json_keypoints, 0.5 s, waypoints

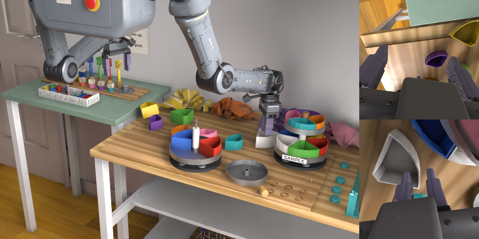R 527 -367 90, 0 0 -100, -81 -59 0, 24. L 439 266 257, 0 0 -100, 95 -32 0, 94. Base. Camera -1008 -799 830, 81 43 -41, 47 -88 1
{"right": {"points": [526.9, -367.1, 209.8, 545.2, -354.2, 89.8, 509.4, -380.4, 89.7]}, "left": {"points": [439.7, 265.7, 377.4, 493.2, 247.6, 257.2, 385.1, 283.8, 257.6]}, "base": [0.0, 0.0, 0.000]}

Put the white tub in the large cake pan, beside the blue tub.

{"right": {"points": [529.2, -367.1, 172.9, 546.5, -353.8, 52.8, 510.8, -380.2, 53.0]}, "left": {"points": [439.6, 265.8, 377.4, 493.1, 247.7, 257.2, 385.0, 283.9, 257.7]}, "base": [-0.1, 0.1, 0.000]}
